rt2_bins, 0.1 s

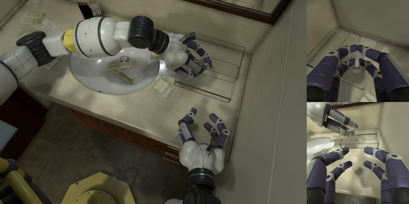R 704 -135 908, 78 49 -38, 49 -87 -11, 53, tips 29 -44 233, 29 35 232, -29 35 232, -29 -35 232. L 901 17 925, 54 -57 -62, -73 -69 1, 0, tips 29 8 236, 29 -12 237, -29 -17 235, -29 11 236. Camera 363 -166 1682, 31 27 -91, 68 -73 2

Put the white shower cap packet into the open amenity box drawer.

0 132 130 128 125 134 128 192 128 122 130 128 140 131 128 140 131 128 117 131 128 128 128 128 128 128 255 128 128 128 128 128 128 128 128 128 128 128 128
